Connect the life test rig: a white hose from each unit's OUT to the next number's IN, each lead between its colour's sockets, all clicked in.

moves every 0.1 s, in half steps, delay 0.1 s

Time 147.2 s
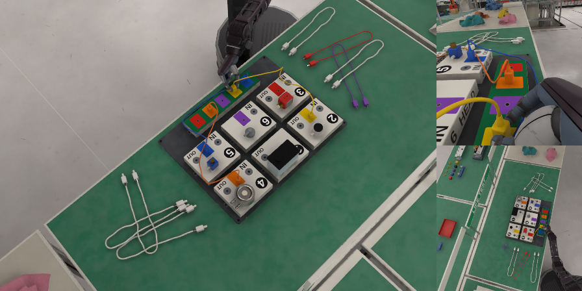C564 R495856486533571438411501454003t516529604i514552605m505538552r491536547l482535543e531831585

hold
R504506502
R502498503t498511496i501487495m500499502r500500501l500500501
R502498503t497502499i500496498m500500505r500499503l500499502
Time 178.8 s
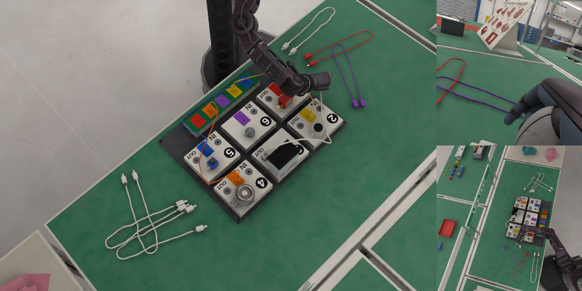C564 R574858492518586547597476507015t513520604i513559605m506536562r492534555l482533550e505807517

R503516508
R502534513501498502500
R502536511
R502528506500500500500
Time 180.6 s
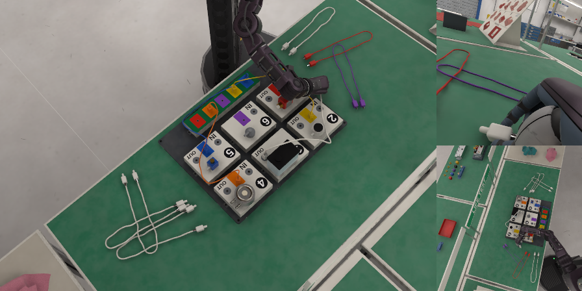C564 R574866494518586547597476508006t513526605i513552606m506536562r492534555l482533550e509811519

Rt501511496i502488495m500500497r500500497l500500498
Rt501513496i502488495
Ri502489496m500500497l500500498
Rm500500497r500500498l501500498
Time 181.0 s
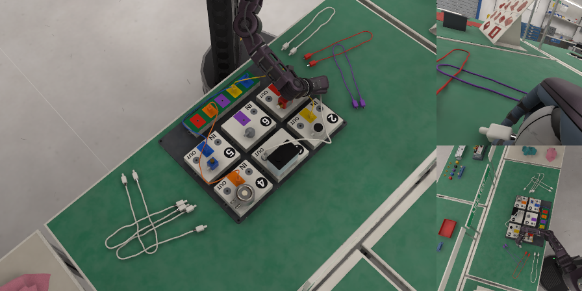C564 R574866494517586547597476508004t513526604i514550605m506536559r492534553l482533548e509811519

Rr500500498
Rm500500497r500500498l500500498
hold
R500482500494502502500m500500497r500500498l500500498
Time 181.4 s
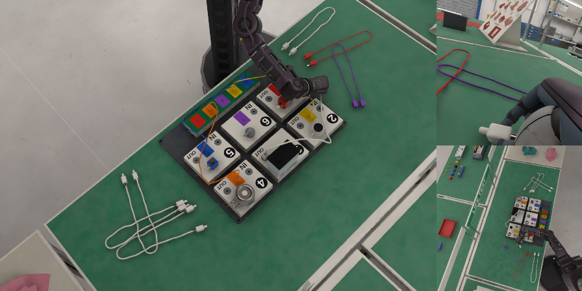C564 R574866494518586547597476508004t513526604i514550605m506536556r492533550l482533545e509811519

R499454496485506503500
R497422488471510503500
R495396479457514505500m500501499r500501499l500501499
R495390472450514507500
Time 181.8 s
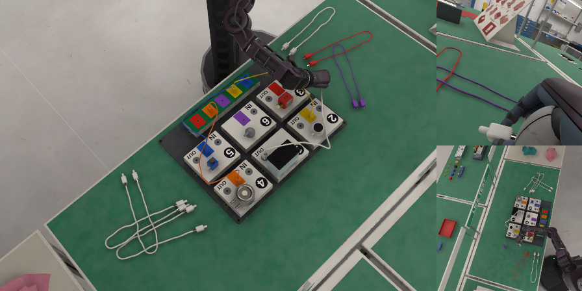C564 R574851490518595527598480505004t513526604i514550605m506537554r492534549l482534544e495802518

R498396465445514508500e452444496
R498422458442514508500e471484507
R496462452442514508500i501489496r499501499l500501499e487512513
R497490449443514509500e493514512
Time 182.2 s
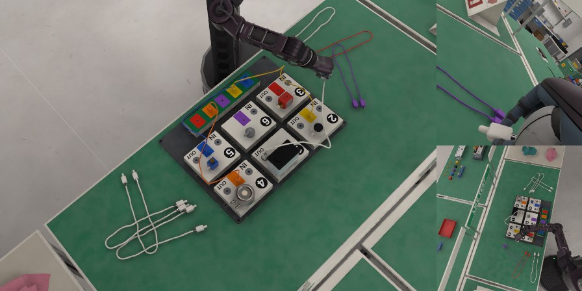C564 R573835481514598490599486503005t513526604i514550605m506537553r492534548l482534544e488795518

R497500449443512509500
R496518455443512512500
R495546460443510512500
R499564469447508511500t502512496r500501499
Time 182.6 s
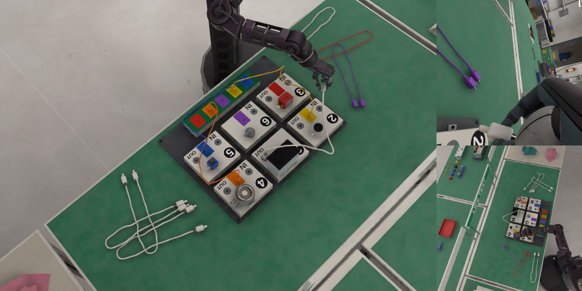C564 R572839468504584446600493497005t513526604i514550605m506537553r491535547l482535543e488800521

R499574481456506510500
R502562492471504507500
R502532499
R501508502497500502500
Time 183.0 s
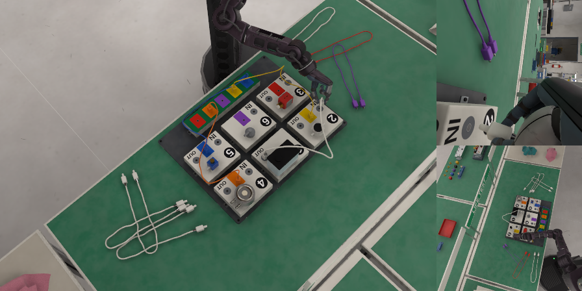C564 R571850464499570429600497495004t514527604i514551605m506537553r491536547l482535543e491812528

hold
hold
hold
hold
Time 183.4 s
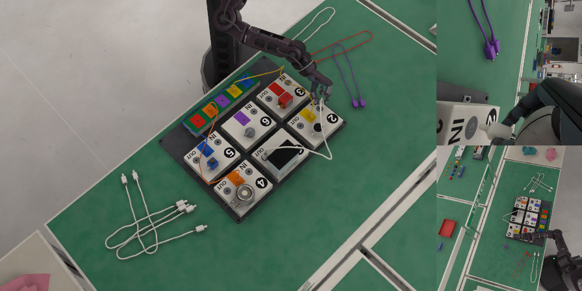C564 R571850464498570429600498495004t515527604i514551605m506537553r491536547l482535543e491812528

hold
hold
hold
R501504502487500506500t499511497
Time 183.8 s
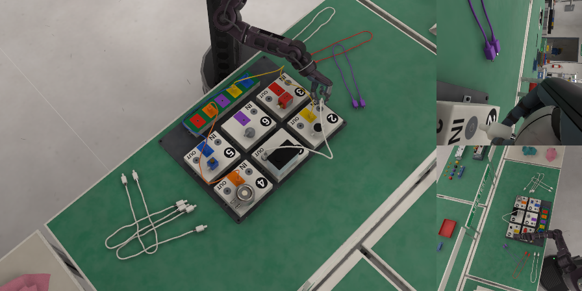C564 R571850464498570429600498495004t515527604i514551605m506537553r491536547l482535543e491812528

R501510502477500513500
R502512503482500510500
R502514503
R499512503
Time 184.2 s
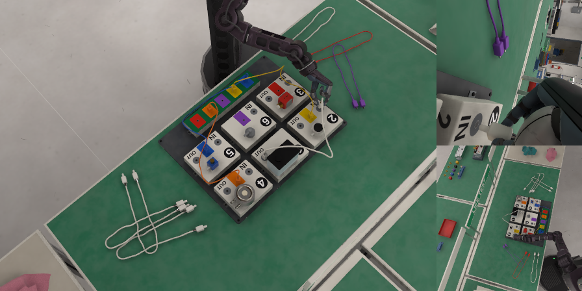C564 R571852464495562421600503495005t513527604i514551605m506537553r491536547l482535543e493816531

R499508503
R499506503
R499508503
hold
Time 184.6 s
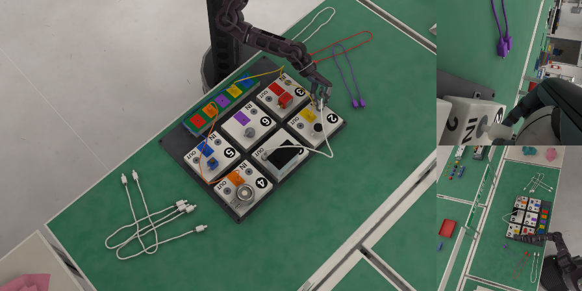C564 R571854464495561421600502496004t513527604i513551605m506537553r491536547l482535543e493817532

hold
hold
Rt503517494i503482493
R500506500t503519493i503481492
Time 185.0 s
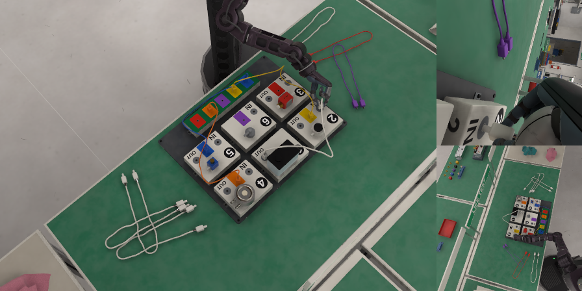C564 R571854464495561421600502496004t512527604i513551605m506537553r491536547l482535543e493817532

R498512501i503480492
R498518501
R497522502t504518493
R494524499i497479491
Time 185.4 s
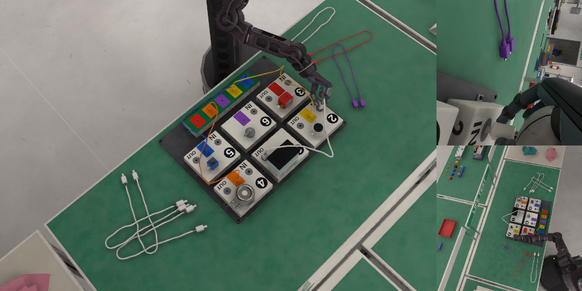C564 R572855465495561421600502496002t510530603i522550605m506537553r491536547l482535543e494818532

R494526499t509516494i494479491
R493528497t512516494i497479491
Rt512518493i502481492
hold
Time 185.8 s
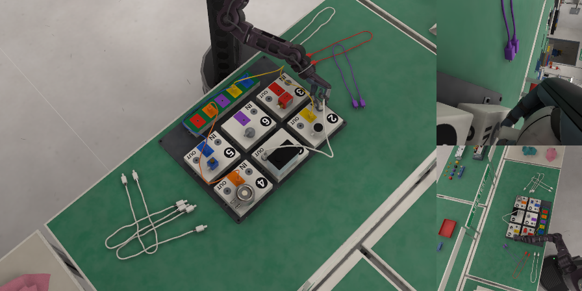C564 R571858465496561421600502496003t510528603i513551605m506537553r491536547l482535543e494819534

hold
hold
Rt508516494i503481493
R500506500t504508497i501491497
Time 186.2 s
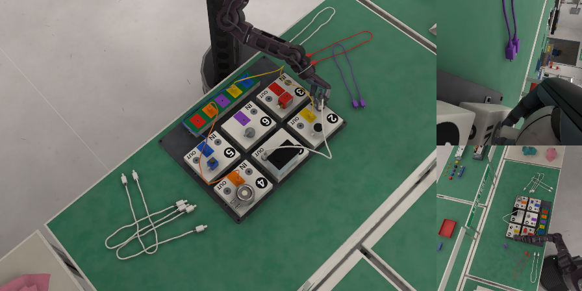C564 R571858465496561421600502496003t511529603i513551605m506537553r491536547l482535543e494819534

R501498502t499500500i500501500
R501498502t500498500i500502500
R501494502t500497500i500503500
R504470499
